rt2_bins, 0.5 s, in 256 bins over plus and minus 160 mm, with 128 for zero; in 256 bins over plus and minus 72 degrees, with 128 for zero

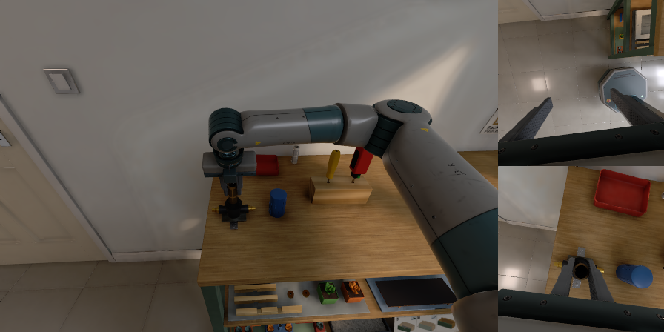R 603 -6 99, 34 -2 -94, -5 -100 0, 28. L 343 478 287, 0 0 -100, 0 -100 0, 128. Base. Head -6 36. Camera 142 -7 521, 81 -9 -58, -10 -99 0

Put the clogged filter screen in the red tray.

0 170 102 167 128 128 128 210 128 128 128 128 128 128 0 128 128 128 128 128
